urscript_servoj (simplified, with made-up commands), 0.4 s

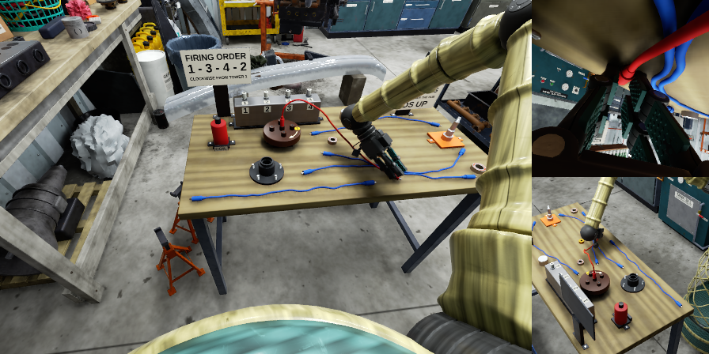R joints 126 41 7 93 -67 -93 -12, 570 -620 31, -70 -44 -56, 53 -85 0, 15. Torso joints 569. Base. Camera 127 -24 619, 66 -20 -72, -29 -96 0
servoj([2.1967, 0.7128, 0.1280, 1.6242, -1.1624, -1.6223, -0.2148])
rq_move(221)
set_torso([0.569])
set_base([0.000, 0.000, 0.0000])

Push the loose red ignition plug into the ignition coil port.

servoj([2.3150, 0.7379, 0.1286, 1.6802, -1.1412, -1.6228, -0.1710])
rq_move(255)
set_base([0.000, 0.000, 0.0001])
